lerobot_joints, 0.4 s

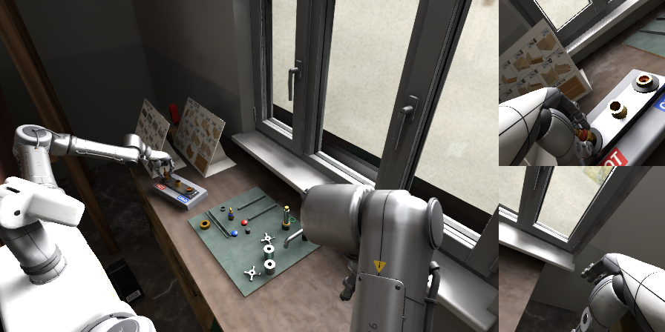R joints 86 109 -46 102 -89 98 -137, 454 -481 1224, 0 1 -100, 88 -48 0, 104, tips 9 -10 133, 25 112 135, 7 113 135, -11 113 131. L joints 73 101 -99 109 73 -26 35, 582 560 864, -1 1 -100, -100 7 1, 18, tips 15 -32 134, 25 -64 135, 7 -68 135, -11 -45 63. Torso joints 622. Base. Camera 101 -566 1690, 55 61 -57, 71 -70 -5
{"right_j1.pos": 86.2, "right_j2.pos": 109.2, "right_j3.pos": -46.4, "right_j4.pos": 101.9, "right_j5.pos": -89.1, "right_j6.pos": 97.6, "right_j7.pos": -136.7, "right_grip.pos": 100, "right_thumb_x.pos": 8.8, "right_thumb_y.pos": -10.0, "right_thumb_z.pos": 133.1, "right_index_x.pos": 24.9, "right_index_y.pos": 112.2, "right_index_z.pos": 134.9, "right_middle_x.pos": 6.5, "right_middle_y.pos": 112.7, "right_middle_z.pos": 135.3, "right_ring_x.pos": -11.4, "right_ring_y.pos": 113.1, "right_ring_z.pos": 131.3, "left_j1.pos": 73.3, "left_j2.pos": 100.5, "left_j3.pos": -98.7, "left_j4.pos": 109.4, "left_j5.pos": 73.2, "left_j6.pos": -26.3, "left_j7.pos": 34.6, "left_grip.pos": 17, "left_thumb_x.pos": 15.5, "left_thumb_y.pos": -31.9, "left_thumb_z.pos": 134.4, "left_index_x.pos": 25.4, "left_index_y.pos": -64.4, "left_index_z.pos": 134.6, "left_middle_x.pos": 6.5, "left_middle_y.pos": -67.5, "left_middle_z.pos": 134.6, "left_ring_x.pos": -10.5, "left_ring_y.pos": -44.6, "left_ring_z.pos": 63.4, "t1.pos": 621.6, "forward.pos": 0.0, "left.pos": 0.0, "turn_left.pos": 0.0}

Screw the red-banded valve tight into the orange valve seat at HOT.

{"right_j1.pos": 86.3, "right_j2.pos": 109.0, "right_j3.pos": -46.3, "right_j4.pos": 101.8, "right_j5.pos": -89.2, "right_j6.pos": 97.8, "right_j7.pos": -136.7, "right_grip.pos": 100, "right_thumb_x.pos": 8.8, "right_thumb_y.pos": -9.9, "right_thumb_z.pos": 133.1, "right_index_x.pos": 24.9, "right_index_y.pos": 112.2, "right_index_z.pos": 134.9, "right_middle_x.pos": 6.5, "right_middle_y.pos": 112.7, "right_middle_z.pos": 135.4, "right_ring_x.pos": -11.4, "right_ring_y.pos": 113.0, "right_ring_z.pos": 131.4, "left_j1.pos": 72.4, "left_j2.pos": 96.9, "left_j3.pos": -90.1, "left_j4.pos": 95.5, "left_j5.pos": 123.7, "left_j6.pos": -35.9, "left_j7.pos": -34.3, "left_grip.pos": 3, "left_thumb_x.pos": 16.5, "left_thumb_y.pos": -39.9, "left_thumb_z.pos": 132.4, "left_index_x.pos": 25.0, "left_index_y.pos": -63.7, "left_index_z.pos": 134.4, "left_middle_x.pos": 6.7, "left_middle_y.pos": -66.1, "left_middle_z.pos": 134.0, "left_ring_x.pos": -10.5, "left_ring_y.pos": -45.0, "left_ring_z.pos": 63.0, "t1.pos": 621.1, "forward.pos": 0.0, "left.pos": 0.1, "turn_left.pos": 0.0}
